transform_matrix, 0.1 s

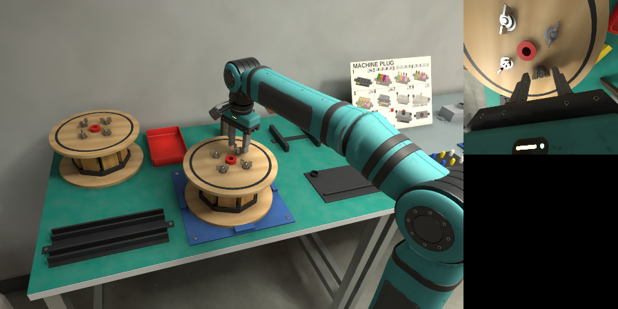R 637 -52 169, 0 0 -100, 99 13 0, 45. Camera 38 474 728, 61 -51 -60, -61 -79 5
matrix: -0.129 0.992 -0.001 0.637 0.992 0.129 -0.004 -0.052 -0.004 -0.001 -1.000 0.169; gripper: 0.045

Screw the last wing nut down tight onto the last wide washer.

matrix: -0.131 0.991 -0.001 0.637 0.991 0.131 -0.004 -0.050 -0.004 -0.002 -1.000 0.170
